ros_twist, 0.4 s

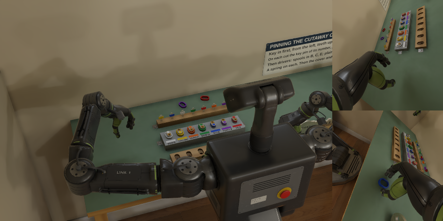R 310 -305 827, 0 0 -100, 28 96 0, 43, tips 15 18 124, 24 76 126, 6 76 125, -10 40 66, -22 39 60. L 449 339 954, -1 0 -100, -58 81 1, 50, tips 15 -15 125, 24 -79 125, 6 -80 126, -10 -40 66, -21 -39 59. Base. Camera -745 488 1998, 75 -20 -63, -29 -96 -4

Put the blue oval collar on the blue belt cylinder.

right_twist: {linear: {x: 0.000, y: 0.000, z: -0.032}, angular: {x: 0.00, y: 0.01, z: -0.06}}
right_gripper: {position: 0.044}
right_thumb: {thumb_x: 0.000, thumb_y: 0.000, thumb_z: 0.000}
right_index: {index_x: 0.000, index_y: 0.000, index_z: 0.000}
right_middle: {middle_x: 0.000, middle_y: 0.000, middle_z: 0.000}
right_ring: {ring_x: 0.000, ring_y: 0.000, ring_z: 0.000}
right_little: {little_x: 0.000, little_y: 0.000, little_z: 0.000}
left_twist: {linear: {x: 0.000, y: 0.000, z: 0.000}, angular: {x: 0.00, y: 0.00, z: 0.00}}
left_gripper: {position: 0.050}
left_thumb: {thumb_x: 0.000, thumb_y: 0.000, thumb_z: 0.000}
left_index: {index_x: 0.000, index_y: 0.000, index_z: 0.000}
left_middle: {middle_x: 0.000, middle_y: 0.000, middle_z: 0.000}
left_ring: {ring_x: 0.000, ring_y: 0.000, ring_z: 0.000}
left_little: {little_x: 0.000, little_y: 0.000, little_z: 0.000}
cmd_vel: {linear: {x: 0.000, y: 0.000}, angular: {z: 0.000}}
